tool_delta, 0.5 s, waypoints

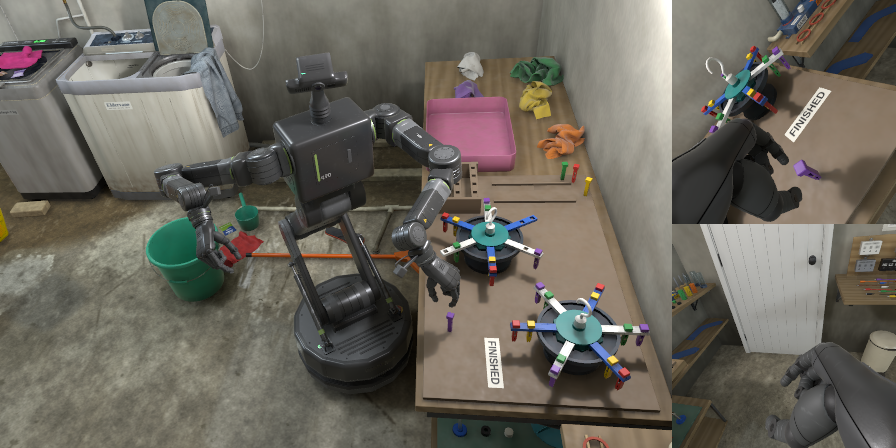R -417 1083 1099, 63 76 -18, -27 -1 -96, 23, tips 14 20 124, 15 74 125, 7 43 74, -10 41 66, -21 40 60. L 158 1216 1016, 0 100 1, -87 -1 50, 17, tips 15 -24 125, 15 -70 126, 7 -43 74, -10 -40 66, -22 -39 60. Base. Camera 1352, -8 66 75, 99 12 0

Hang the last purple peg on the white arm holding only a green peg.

R500500500500500500501t500500500i500500500m500500500r500500500l500500500 L501478519501501493499t500500500i500500500m500500500r500500500l500500499 B500500500
